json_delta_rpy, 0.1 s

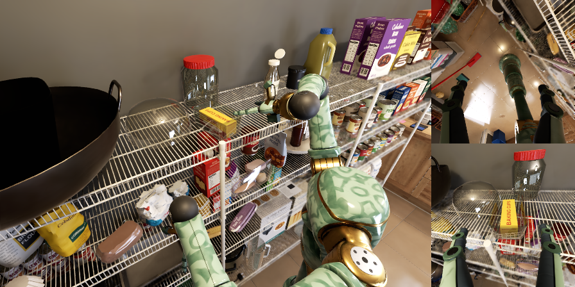R 298 -124 1843, 81 -48 -34, -52 -85 -2, 83, tips 0 -50 96, 0 50 97. L 399 169 1545, 0 0 -100, 0 -100 0, 83, tips 0 50 96, 0 -49 97. Camera 244 457 2122, 21 -79 -57, -97 -24 -2

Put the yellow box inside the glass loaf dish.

{"done": true}
